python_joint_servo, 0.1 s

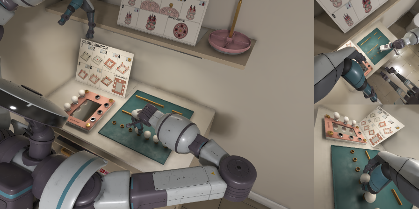R joints 124 62 -99 134 64 -52 35, 580 -117 63, 0 0 -100, 71 71 0, 31, tips 21 31 153, 34 83 155, 9 83 154. L joints 163 39 -88 82 132 -115 45, 574 154 588, -68 0 -74, -71 27 65, 119, tips 21 14 152, 30 -130 154, 6 -130 154. Torso joints 354. Base. Camera -89 -512 1017, 65 28 -70, 42 -91 3
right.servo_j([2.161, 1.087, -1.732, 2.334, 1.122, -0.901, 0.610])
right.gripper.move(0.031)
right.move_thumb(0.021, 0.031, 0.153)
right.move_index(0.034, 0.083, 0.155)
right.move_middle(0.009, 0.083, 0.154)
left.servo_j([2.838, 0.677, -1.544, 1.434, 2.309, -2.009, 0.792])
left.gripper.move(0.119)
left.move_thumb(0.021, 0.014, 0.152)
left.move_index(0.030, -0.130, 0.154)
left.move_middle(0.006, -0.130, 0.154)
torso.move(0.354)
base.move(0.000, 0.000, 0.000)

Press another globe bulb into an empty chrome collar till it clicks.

right.servo_j([2.199, 1.078, -1.719, 2.336, 1.168, -0.923, 0.609])
right.gripper.move(0.016)
right.move_thumb(0.022, 0.040, 0.151)
right.move_index(0.033, 0.078, 0.153)
right.move_middle(0.009, 0.078, 0.153)
left.servo_j([2.841, 0.676, -1.543, 1.431, 2.310, -2.011, 0.791])
torso.move(0.352)
